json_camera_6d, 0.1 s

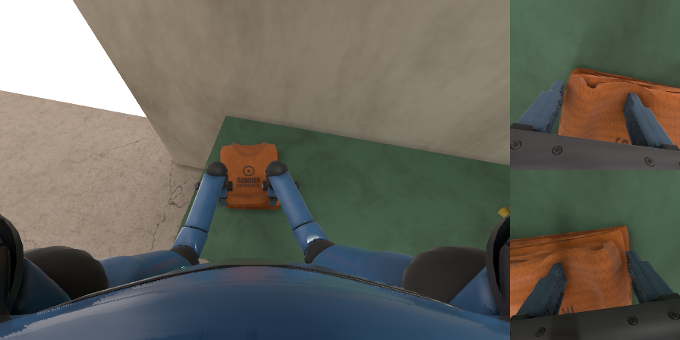R 77 113 936, 0 49 87, 1 87 -49, 76. L -138 115 934, 0 49 87, -1 -87 49, 76. Base. Head 0 60. Camera 1749, 0 -50 -87
{"right": {"position": [0.077, 0.113, 0.936], "rotation": [1.000, -0.010, 0.004, 0.010, 0.870, -0.494], "gripper": 0.076}, "left": {"position": [-0.138, 0.115, 0.934], "rotation": [-1.000, 0.006, -0.006, -0.008, -0.870, 0.492], "gripper": 0.076}, "base": [0.000, 0.000, 0.000], "head": [-0.001, 1.051]}

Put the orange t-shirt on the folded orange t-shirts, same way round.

{"right": {"position": [0.077, 0.111, 0.932], "rotation": [1.000, -0.010, 0.004, 0.010, 0.868, -0.496], "gripper": 0.076}, "left": {"position": [-0.138, 0.113, 0.930], "rotation": [-1.000, 0.006, -0.005, -0.008, -0.869, 0.495], "gripper": 0.076}, "base": [0.000, 0.000, 0.000], "head": [-0.001, 1.051]}
